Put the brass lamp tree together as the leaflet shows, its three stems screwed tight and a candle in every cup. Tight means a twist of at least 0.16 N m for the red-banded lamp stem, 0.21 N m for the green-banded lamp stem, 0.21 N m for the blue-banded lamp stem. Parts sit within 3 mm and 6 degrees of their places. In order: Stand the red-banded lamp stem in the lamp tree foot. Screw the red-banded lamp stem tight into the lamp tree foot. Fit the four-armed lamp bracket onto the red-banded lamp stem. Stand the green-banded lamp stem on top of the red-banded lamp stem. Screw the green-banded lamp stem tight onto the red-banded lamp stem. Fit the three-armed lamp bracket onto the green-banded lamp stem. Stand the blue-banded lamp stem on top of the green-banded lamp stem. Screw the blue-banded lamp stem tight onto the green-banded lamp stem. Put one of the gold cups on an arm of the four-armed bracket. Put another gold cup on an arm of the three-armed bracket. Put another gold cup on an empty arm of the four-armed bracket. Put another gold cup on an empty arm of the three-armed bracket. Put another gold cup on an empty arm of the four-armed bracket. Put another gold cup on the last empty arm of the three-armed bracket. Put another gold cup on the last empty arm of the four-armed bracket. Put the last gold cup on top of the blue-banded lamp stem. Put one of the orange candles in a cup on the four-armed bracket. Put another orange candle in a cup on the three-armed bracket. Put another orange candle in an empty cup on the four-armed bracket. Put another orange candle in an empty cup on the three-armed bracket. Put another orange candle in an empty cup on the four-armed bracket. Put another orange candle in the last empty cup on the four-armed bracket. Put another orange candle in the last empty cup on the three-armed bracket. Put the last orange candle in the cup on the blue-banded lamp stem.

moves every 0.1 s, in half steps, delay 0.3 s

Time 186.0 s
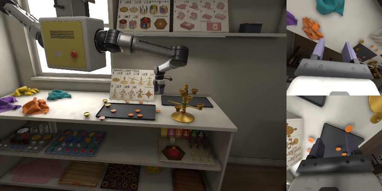C520 R522606558500600500541500409062e552525489 L315547602500600500595500532052e275453549

R372512499499532502500
R374514500500534500500
R375516503500534500500
R374518504500532500500
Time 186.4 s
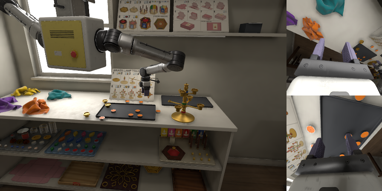C520 R499608557500600500521500402062e548535498 L315547602500600500595500532052e275452549

R374522504500532500500
R375526503500532500500e431576568
R377532503501530503500e422576563
R379536502502526501500e415576554
